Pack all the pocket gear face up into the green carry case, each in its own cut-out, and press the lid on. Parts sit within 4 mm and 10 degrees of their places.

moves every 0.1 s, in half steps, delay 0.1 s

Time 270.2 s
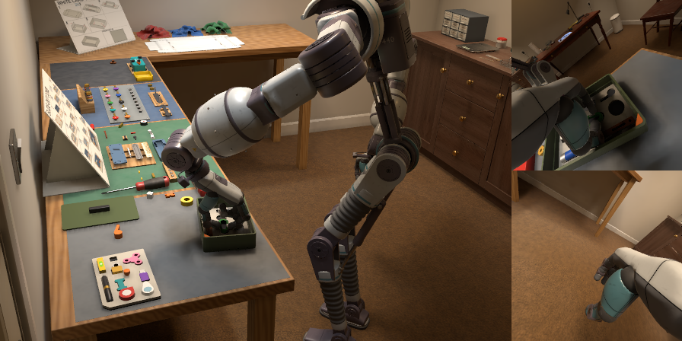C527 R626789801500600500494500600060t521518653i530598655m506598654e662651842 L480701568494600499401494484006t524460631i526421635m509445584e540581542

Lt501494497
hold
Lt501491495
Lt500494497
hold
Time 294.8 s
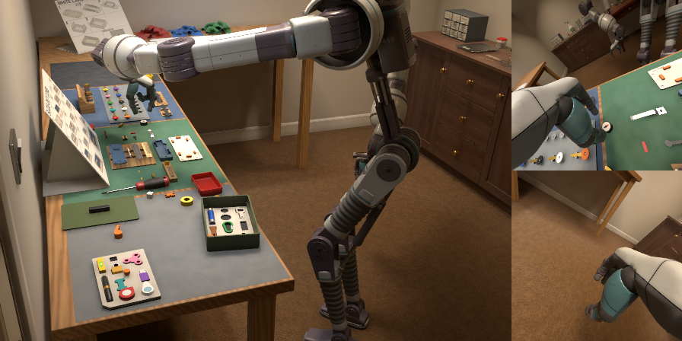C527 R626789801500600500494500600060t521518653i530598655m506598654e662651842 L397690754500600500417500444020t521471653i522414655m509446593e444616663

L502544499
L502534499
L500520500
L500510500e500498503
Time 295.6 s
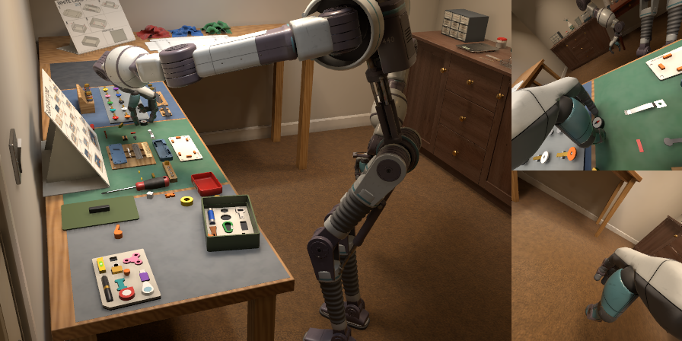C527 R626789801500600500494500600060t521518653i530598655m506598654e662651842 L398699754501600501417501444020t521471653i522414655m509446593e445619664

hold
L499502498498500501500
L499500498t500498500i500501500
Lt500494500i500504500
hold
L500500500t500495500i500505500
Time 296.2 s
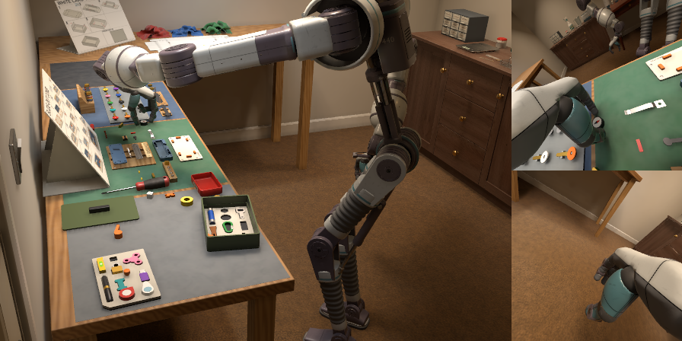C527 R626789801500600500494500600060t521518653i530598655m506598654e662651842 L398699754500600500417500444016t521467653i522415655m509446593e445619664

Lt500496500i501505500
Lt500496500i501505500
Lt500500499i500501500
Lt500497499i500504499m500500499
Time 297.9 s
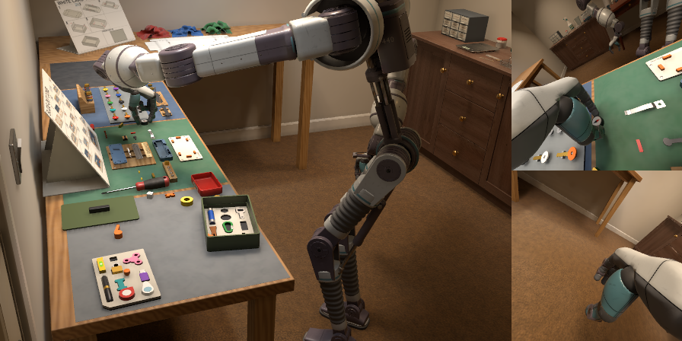C527 R625789801500600500494500600060t521518653i530598655m506598654e662651842 L398697754500600500418500443011t521463653i523419655m509445583e444617663

L515426469e492462441
L528448437e497470408
L540480406t501495499i501505499e507486381
L546500387t501494499i501506499m500500498e518496368
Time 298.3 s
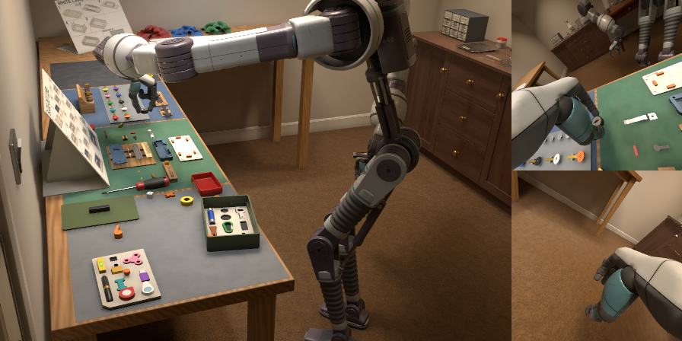C527 R626789801500600500494500600060t521518653i530598655m506598654e662652842 L402684745499600499417499444011t521463653i523419655m509445583e444611645

L548502386t501493499i501507499m500499497e526494372
L549502387t501492498i501508498e530494379
L550502389t501491498i501509498m500499498e535496385
L549502387e540492389
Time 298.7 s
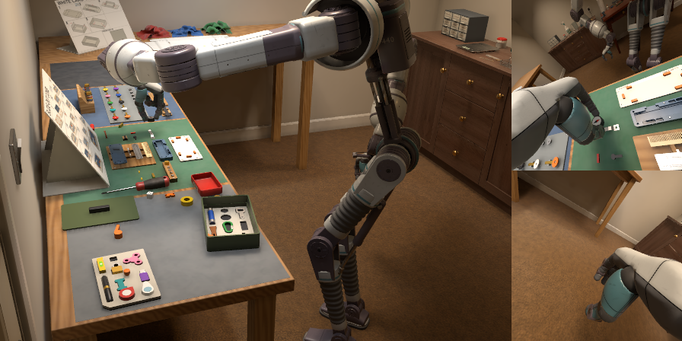C527 R625789801500600500494500600060t521518653i530598655m506598654e662651842 L410684725498600500417499444010t521463653i523420655m509444581e448610625

L547500389500500497500m500500499e545488393
L548502386m500500499e549488397
L549504387499498496500e554484398
L547502389
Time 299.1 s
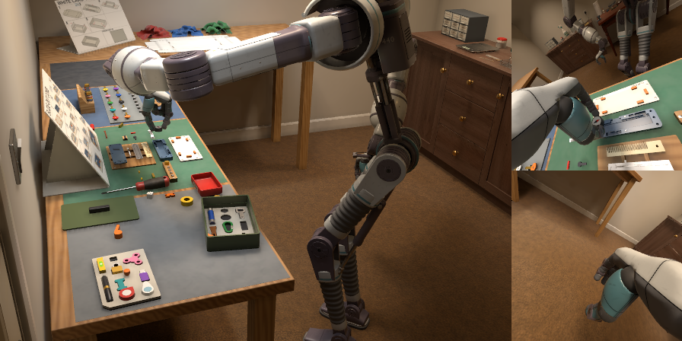C527 R626789801500600500494500600060t521518653i530598655m506598654e662651842 L422684699499600500418499443010t521463653i523420655m509444579e461607597

L550502389500496497500
L550502389500494497500
L550500389500492497500t501493498i501507498
L553502389499492498500t501492498i501508498
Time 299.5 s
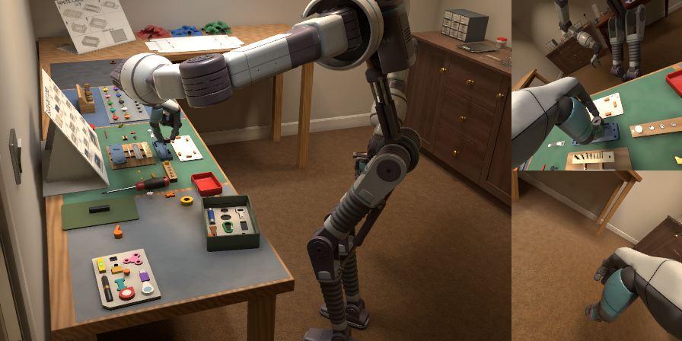C527 R625789801500600500494500600060t521518653i530598655m506598654e662651842 L432684676499600500420500440010t521463653i523420655m509444579e475603577

L554502391499490498500t501493498i501507498
L555500393499486498500t502494499i501506499
L554500394500484500500t501495499i500505499
L555500393500484500500t501496499i501504499m500501501
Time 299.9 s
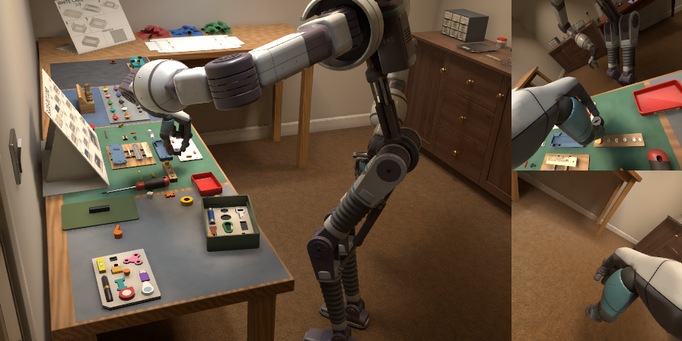C527 R626789801500600500494500600060t521518653i530598655m506598654e662651842 L442684656500600500424500435011t522463653i523420655m509444579e489598564

L555500393500482497500t500497499i500503499m500501502
L557500394500478497500m500501503e603454444
L558500393499478498500m500500503e609460450
L558500393500478500500t501495499i501505499e610458457
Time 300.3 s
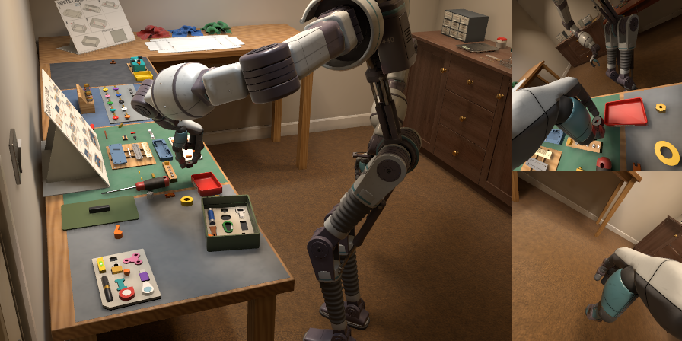C527 R626789801500600500494500600060t521518653i530598655m506598654e662652843 L455684631500600500435500424011t522463653i523419655m509445581e516587549

L559500395500478500500i501506499e604456466
L559502395499478498500t500497499i500504499e602454473
L560504396499478498500t500496499i500504499e599460480
L559502395499480498500e598464485
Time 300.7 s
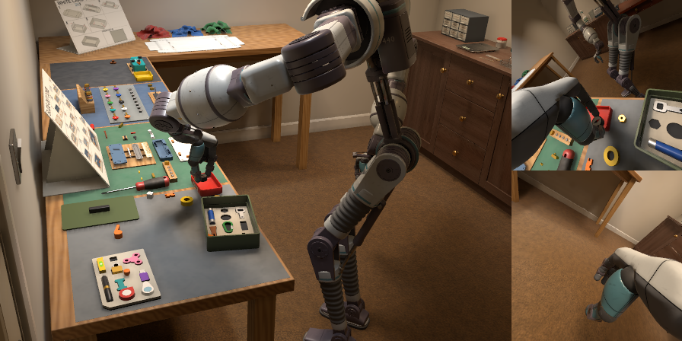C527 R626789801500600500494500600060t521518653i530598655m506598654e662652842 L467685609500600500448500414011t522464653i523420655m509445583e537578543

L559500398500482500500
L556502407500484500500i500503499m500500501
L548502420500488500500
L535504442499492498500i500504499
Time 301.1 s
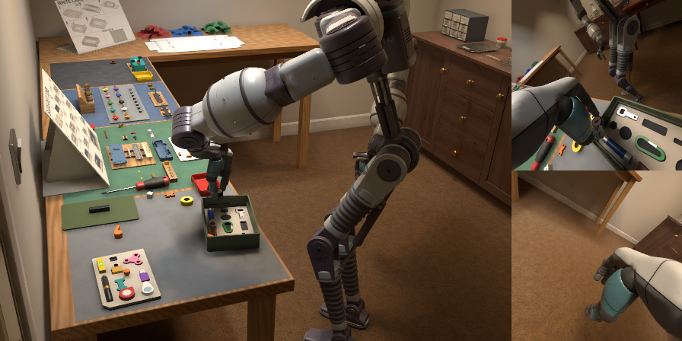C527 R626789801500600500494500600060t521518653i530598655m506598654e662651842 L479685589499600500460500408011t522464653i523419655m509445583e555571541

L522502462499494498500
L510502480
L506500491
hold
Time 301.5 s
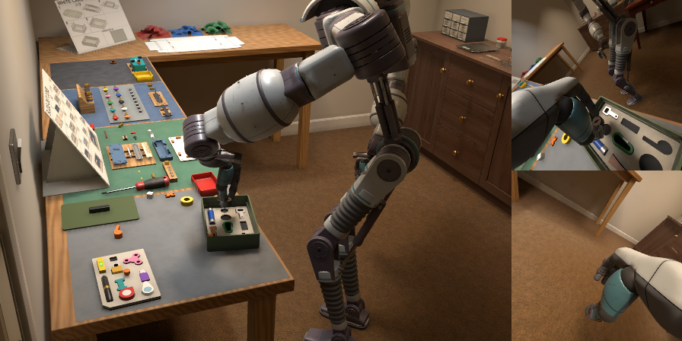C527 R626789801500600500494500600060t521518653i530598655m506598654e662652842 L483685582500600500463500407011t522464653i523419654m509445583e559570542

hold
hold
L495518496
L490536493
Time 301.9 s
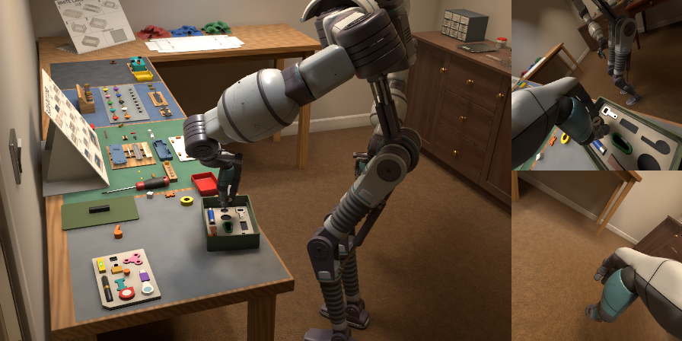C527 R626789801500600500494500600060t521518653i530598655m506598654e662652842 L483686582500600500463500407011t522464653i523419654m509445583e558570541

L491546494
L496542498
L500532500
L503518500
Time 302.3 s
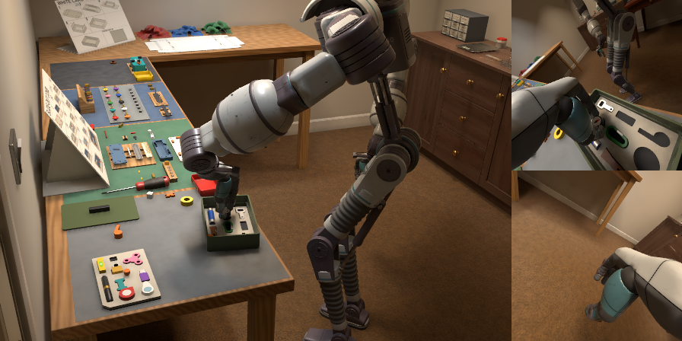C527 R625789801500600500494500600060t521518653i530598655m506598654e662652842 L482695581500600500463500407011t522464653i523419654m509445583e553573541

L502508499
L500506500
Li501505499m500500499
Lt501494500i501506499m500500498
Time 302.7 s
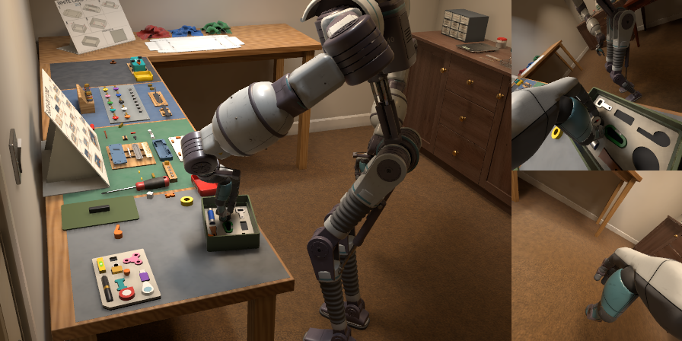C527 R626789801500600500494500600060t521518653i530598655m506598654e662652842 L482695581500600499463499407011t522463653i523419654m509445583e552573541

Lt501493499i501507498m500500497
Li501508498m500500497
Lt501492498i501509498
hold
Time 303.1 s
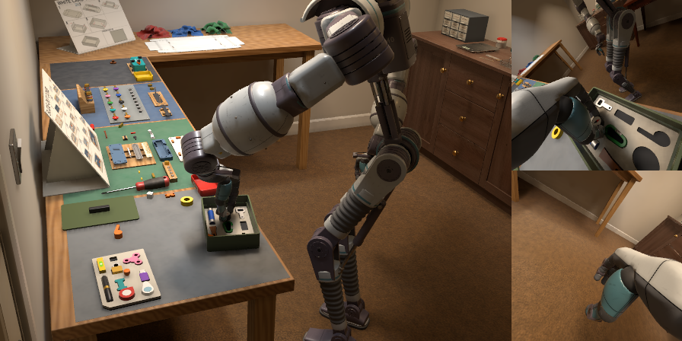C527 R626789801500600500494500600060t521518653i530598655m506598654e662652842 L482695581500600499463499407010t522463653i523420654m509445580e553573541

Lm500499499
L500502500
L501498502
hold
L501498504t501493498i501507498
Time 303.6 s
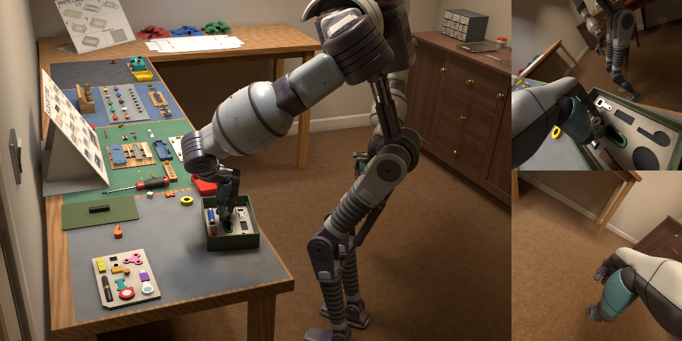C527 R626789801500600500494500600060t521518653i530598655m506598654e662652842 L482695581500600500463500407011t522463653i523420655m509444579e553573541

L501500504t500496499i500504499
L500502503t500497499i500503499m500501502
L500504500m500501503
L500504500m500501503
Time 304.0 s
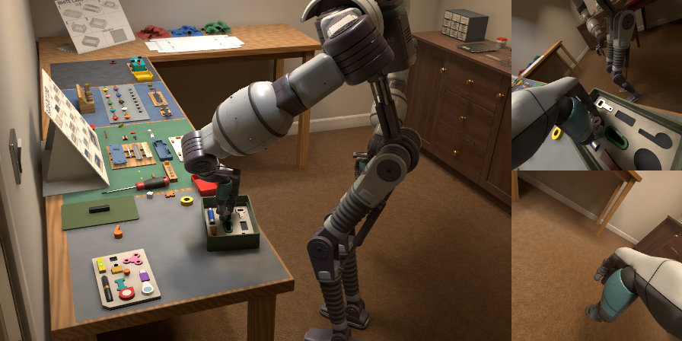C527 R626789801500600500494500600060t521518653i530598655m506598654e662652842 L482695582500600500463500407011t522463653i523419655m509445580e552573541

Lt500496499i500505499
Lt501495499i501506499
L500504500t501494499i501507499m500500499
Lt501493499i501507498m500499498
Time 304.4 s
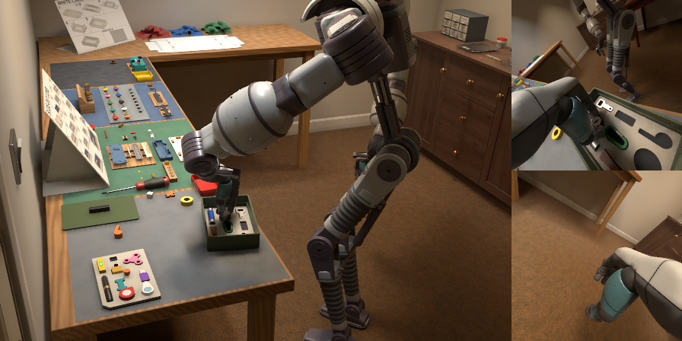C527 R626789801500600500494500600060t521518653i530598655m506598654e662652842 L482695582500600500463500407010t522463653i523420655m509445582e552573541

Lt501492499i501508498m500499497
Li501508498
hold
L500504500
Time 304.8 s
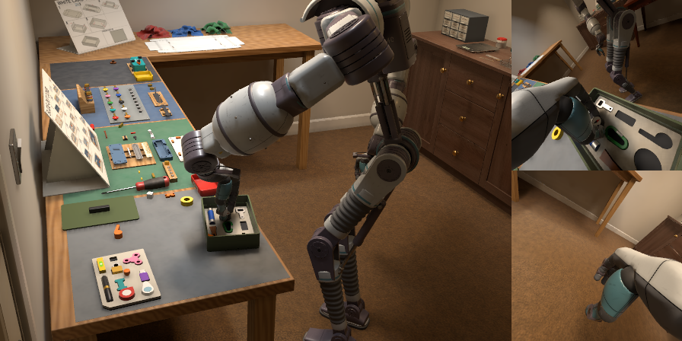C527 R626789801500600500494500600060t521518653i530598655m506598654e662652842 L482695582500600499463499407011t522463653i523420654m509444579e552573541

L500502500t501494499i501506499
Lt500498500i500502500
Lt500501500i500499500
hold
Lt500501500
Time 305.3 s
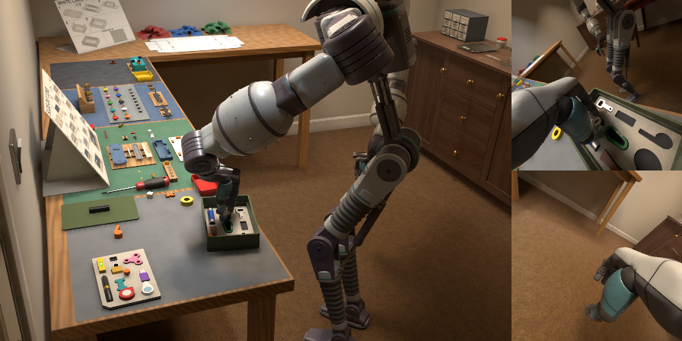C527 R626789801500600500494500600060t521518653i530598655m506598654e662652842 L482695582500600500463500407012t522464653i523418655m509444579e553573541

Lt500502500i500500499
Lt500503500i500498500
Lt500504500
Lt500504500
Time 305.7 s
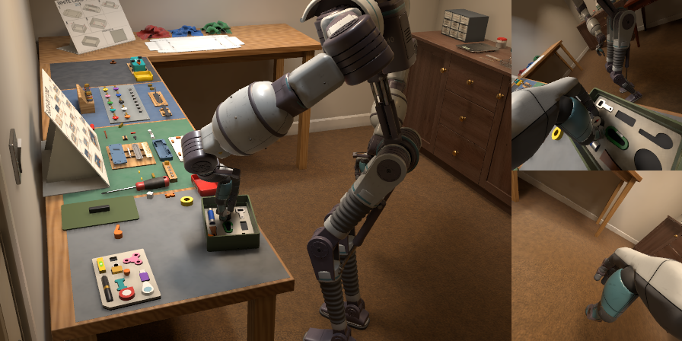C527 R626789801500600500494500600060t521518653i530598655m506598654e662652842 L482695582500600500463500407014t522465653i523417654m509444579e552573541

Li500501500
hold
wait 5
Lt501501501
L500492500
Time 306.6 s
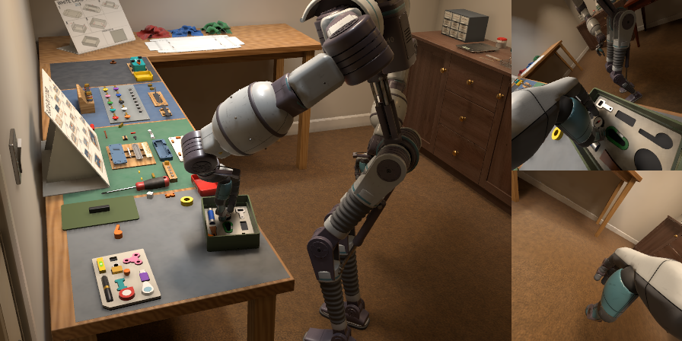C527 R626789801500600500494500600060t521518653i530598655m506598654e662652842 L482695582500600500463500407016t521467653i523417655m509444579e552573541

L500472500
L498444504t500498500i500501500m499501514
L495418511500502500500e536484501
L489400523500508500500
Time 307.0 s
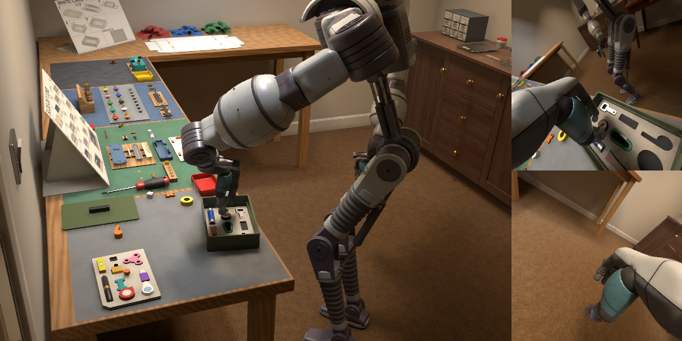C527 R625789801500600500494500600060t521518653i530598655m506598654e662652842 L481685583500600500462500407015t522467654i523418655m508446590e557570542

L481392541502516499500
L473402562502528499500m500500501
L469428582502542499500
L472476590502552499500t499500500
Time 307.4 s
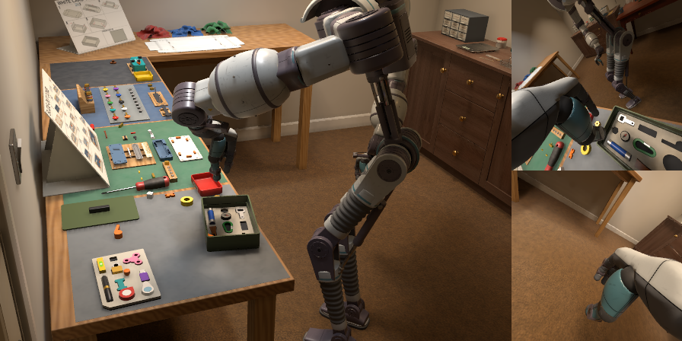C527 R626789801500600500494500600060t521518653i530598655m506598654e662652843 L477665594499600500445500416014t522466654i523418655m508446593e555569542

L480542584499556498500
L488588565499552498500
L497600547502542499500
L500582530501530502500
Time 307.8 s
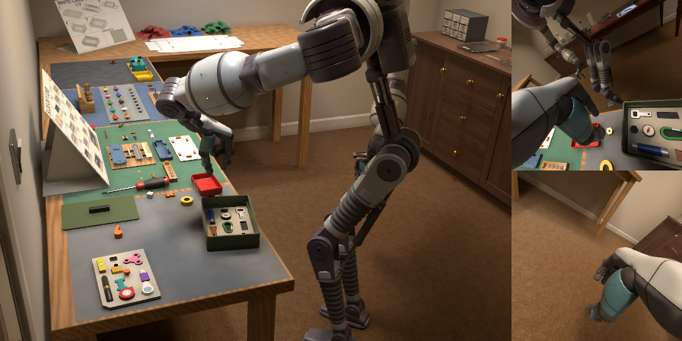C527 R625789801500600500494500600060t521518653i530598655m506598654e662652843 L474679608500600500419500441014t521466654i523418655m508446593e533576544

L503558518500520500500
L503534510500512500500
L502518506
hold
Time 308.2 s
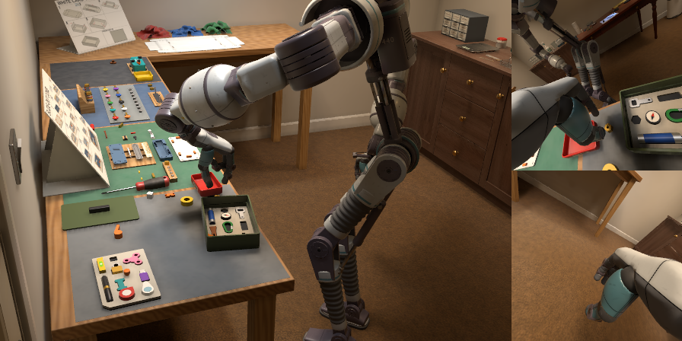C527 R626789801500600500494500600060t521518653i530598655m506598654e662652843 L475688611500600500414500450014t521466654i523418655m508446593e526579546

hold
hold
L502518493
L505538486
L505550489e487514502
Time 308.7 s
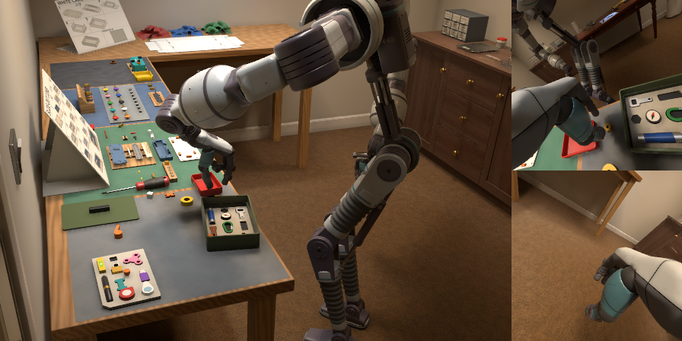C527 R626789801500600500494500600060t521518653i530598655m506598654e662652843 L475690610500600500414500449014t521466654i523418655m508446593e525580546

L502548496e487518502
L499536498e484510505
L502524499e488504504
L500510500e494500502
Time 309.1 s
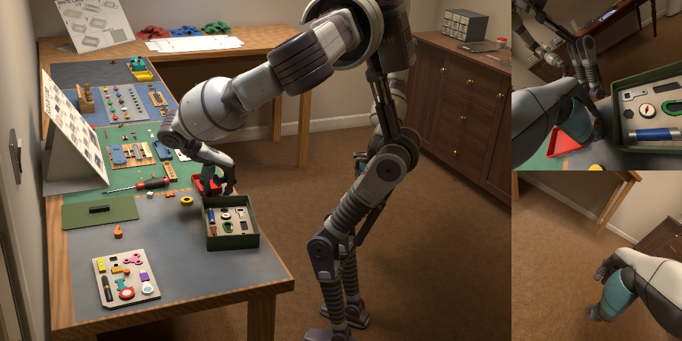C527 R626789801500600500494500600060t521518653i530598655m506598654e662652842 L475699609501600500414501449014t521466653i523418655m508446593e523582546

L501512502i500499500e494504502
Le494504502
hold
Li499498501
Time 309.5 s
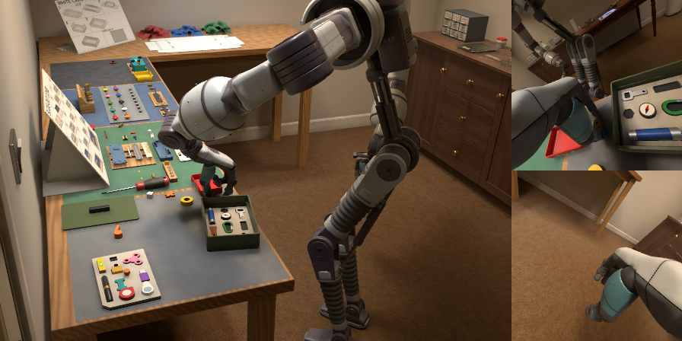C527 R626789801500600500494500600060t521518653i530598655m506598654e662651842 L475699609500600500414500449014t522467654i523419654m508446593e522582546

Lt500499499i499498501
hold
L499506498i499497501
L497500500t500498500i500499501
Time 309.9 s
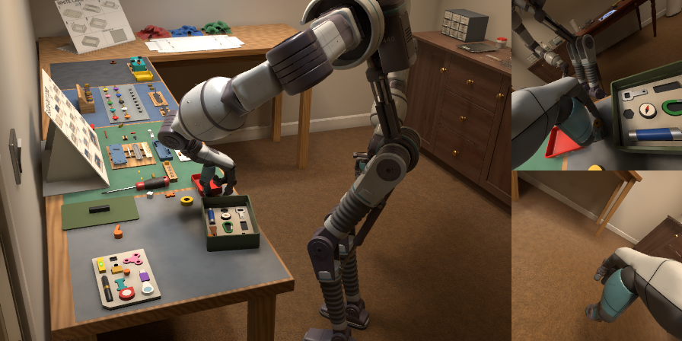C527 R626789801500600500494500600060t521518653i530598655m506598654e662651842 L476699609501600500414501449013t522466653i523420654m508446593e522582546

L500498500t500497501i500503501
Li501505500
Lt500496500i501507499
L498500501t500495500i501507500
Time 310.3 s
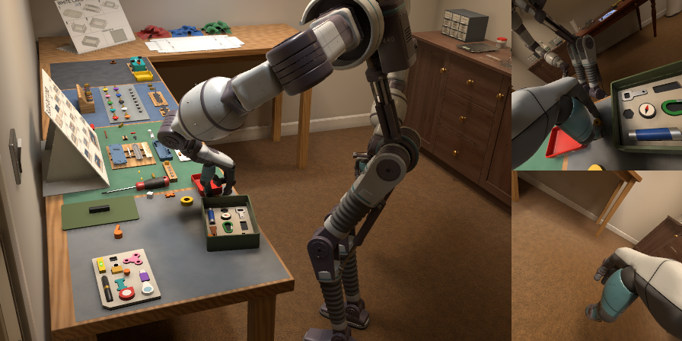C527 R626789801500600500494500600060t521518653i530598655m506598654e662651842 L476698609500600500414500449008t522463653i524424655m508446593e523582546

Lt499495500
Lt500498499i500501499
Lt501495498i501505497m500500498
Lt501492497i501508496m500501496
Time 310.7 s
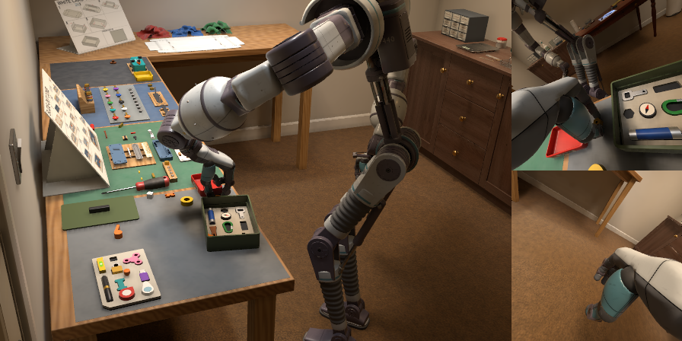C527 R626789801500600500494500600060t521518653i530598655m506598654e662651842 L475698609500600500414500449006t521461653i524425655m508445593e523582546

Lt501491498
Li501508498m500500496
Lm500500496
Lm500500496
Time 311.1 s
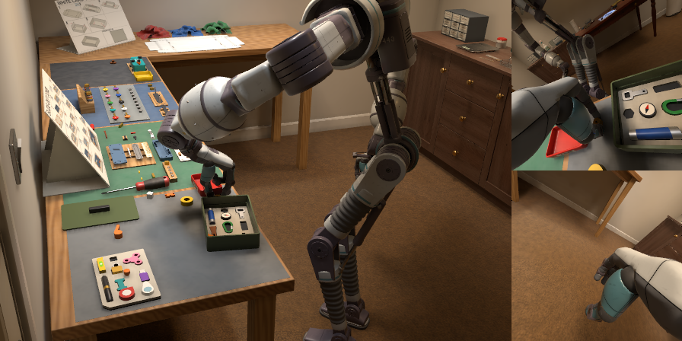C527 R626789801500600500494500600060t521518653i530598655m506598654e662651842 L475698609500600500414500449004t521461653i524426654m508446587e523582546

Lm500500496
hold
Lm500500496
hold
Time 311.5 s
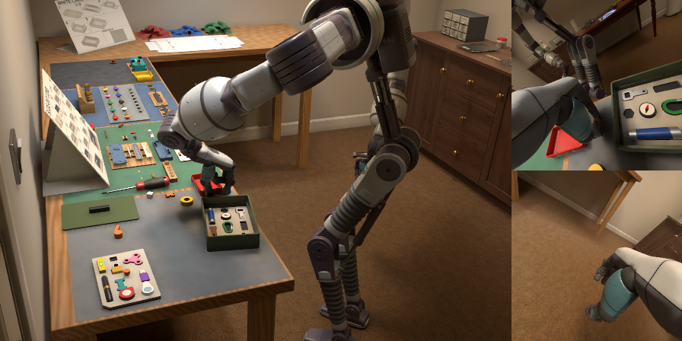C527 R626789801500600500494500600060t521518653i530598655m506598654e662651842 L475698609500600500414500449004t521461653i524426655m509446583e523582546

L500496500m500500496
L500478500
L500456497500502500500m500499498
L507434482500512500500
